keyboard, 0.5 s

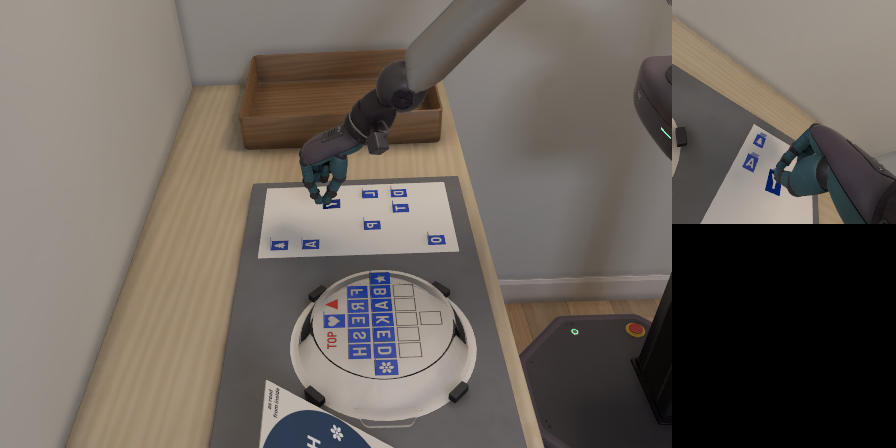R -52 657 877, -7 100 1, -99 -7 10, 0, tips 15 41 124, 16 53 125, 7 44 67, -10 41 59, -21 40 53. Base. Camera 750, -3 63 77, 100 4 0

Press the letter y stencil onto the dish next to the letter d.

> d37 r8 s107 middle 0 1 -1 little -1 1 -1
